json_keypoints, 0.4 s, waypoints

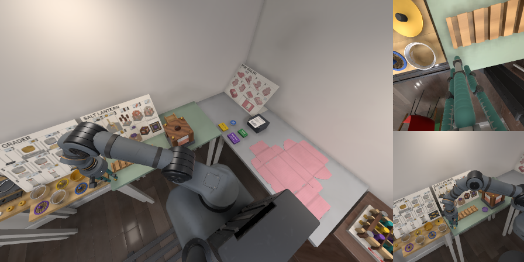R 470 437 46, 1 0 -100, 48 -88 0, 30. Base. Camera 3 131 839, 50 -31 -81, -52 -85 0
{"arm": {"points": [469.1, 436.5, 166.0, 458.3, 458.7, 46.0, 482.0, 415.1, 46.1]}, "base": [0.0, 0.0, 0.000]}

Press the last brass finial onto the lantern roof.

{"arm": {"points": [467.2, 434.8, 135.8, 456.4, 457.1, 15.8, 480.1, 413.5, 15.9]}}
